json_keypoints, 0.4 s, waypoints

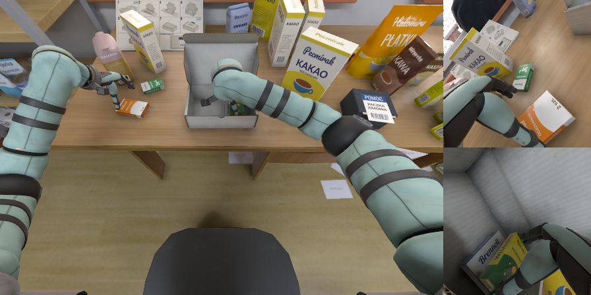R 605 -47 813, 0 -27 -96, 100 1 0, 81, tips 12 -12 103, 18 89 104, 3 87 105. L 615 337 832, 0 0 -100, -98 21 0, 81, tips 13 10 103, 18 -89 104, 4 -89 105. Base. Head 0 48. Camera 193 2 1250, 47 0 -88, 0 -100 0
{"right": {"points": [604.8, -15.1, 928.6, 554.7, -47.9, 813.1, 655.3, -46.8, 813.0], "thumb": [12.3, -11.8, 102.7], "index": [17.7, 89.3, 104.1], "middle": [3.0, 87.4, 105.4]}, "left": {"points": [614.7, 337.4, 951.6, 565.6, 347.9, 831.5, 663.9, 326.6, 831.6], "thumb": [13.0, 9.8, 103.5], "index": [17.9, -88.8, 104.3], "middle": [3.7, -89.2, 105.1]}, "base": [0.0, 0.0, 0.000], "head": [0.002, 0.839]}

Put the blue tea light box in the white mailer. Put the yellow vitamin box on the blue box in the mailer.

{"right": {"points": [604.5, -15.1, 913.2, 558.9, -48.1, 797.5, 651.7, -46.7, 797.7], "thumb": [12.5, 0.2, 105.6], "index": [17.5, 82.6, 106.1], "middle": [2.8, 82.4, 106.1]}, "left": {"points": [614.5, 337.8, 951.7, 565.5, 347.9, 831.5, 663.8, 326.9, 831.8], "thumb": [13.1, 9.9, 103.8], "index": [18.0, -89.2, 104.1], "middle": [3.7, -89.0, 105.1]}, "base": [0.1, 0.0, 0.000]}
